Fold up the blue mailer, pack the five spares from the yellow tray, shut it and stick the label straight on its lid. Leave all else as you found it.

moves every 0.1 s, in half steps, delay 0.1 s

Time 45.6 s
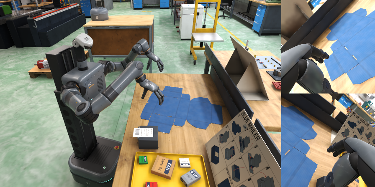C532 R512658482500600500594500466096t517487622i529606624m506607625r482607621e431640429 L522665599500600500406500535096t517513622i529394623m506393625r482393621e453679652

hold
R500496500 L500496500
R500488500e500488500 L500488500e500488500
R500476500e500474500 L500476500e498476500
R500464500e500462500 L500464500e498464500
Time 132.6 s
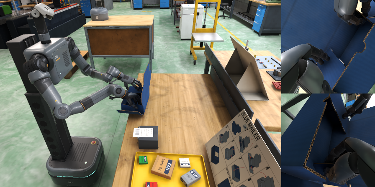C532 R486701523545585474550500587000t515540622i524554624m506552624r487551620e379668469 L479692569537591518414527543092t517508623i528400625m506398624r482398621e375674629

Li500502500
L506506498500500504500t501494502i500503500m500503500r500503500
L508504499499504510500t501495502
L510502501497508518500i500504500
R498540494 L512500503494512526500
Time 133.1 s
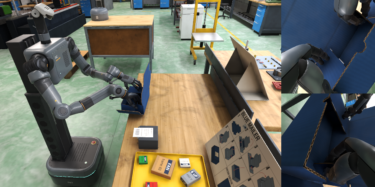C532 R486701523545585474550500587000t515540622i524554624m506552624r487551620e379668469 L479692569534593517413523544091t518508623i528400624m506401624r483400621e378673629

L514496503492514530500t499494502i500504501
L516494505492516534500
L516494505492518536500t498493502
L516496505492518536500t498496501i500503501m500502501r500502500
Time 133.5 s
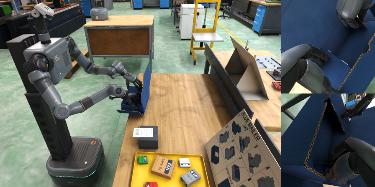C532 R486701523545585474550500587000t515540622i524554624m506552624r487551620e379668469 L480690570515598509415508552089t519507624i528403625m506400624r483401621e386669631

L516496505494520536500t498490502i500506501m500505501r501507500
L516496505504524528500t498483503i499509501m500507501
L512500505515528519500t499490501i500505500m500505500
L510502505521530513500t499494501i501500500m500503500r500495500
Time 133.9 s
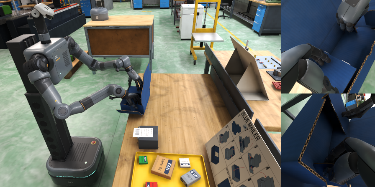C532 R486701523545585474550500587000t515540622i524554624m506552624r487551620e379668469 L481688571496600508425492565072t517496626i527411626m506403624r483407621e396662631

L508502507521532511500t500512497i501490498m500497500
L508504507518534507500i501490499
L506508506510528505500m500496501r500498500
L506508502504514504500
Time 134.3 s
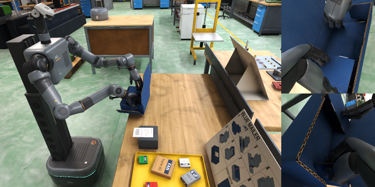C532 R486701523545585474550500587000t515540622i524554624m506552624r487551620e379668469 L481687572496597523442479579085t517503624i528402625m506402624r483402621e403657632

Lt500501500
hold
L506504498500500500500
hold
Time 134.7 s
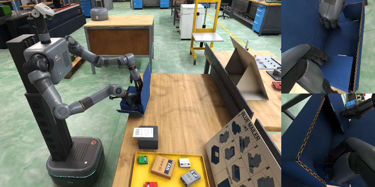C532 R486701523545585474550500587000t515540622i524554624m506552624r487551620e379668469 L481687573496597524445478581088t517506624i528401625m506401625r483401621e403657632

Lm500498500
hold
hold
R498538498 L506512502502502504500
R500538498499498508500 L506516504504508506500
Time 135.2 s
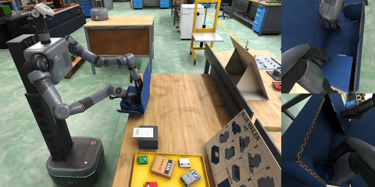C532 R486701523545585474550500587000t515540622i524554624m506552624r487551620e379668469 L481687573496597523446478581088t517506624i528401625m506401625r483401621e403657632

L506520506502520506500
L503520508500530506500m500499500
L503520512498536504500
L505520512498538502500m500501500
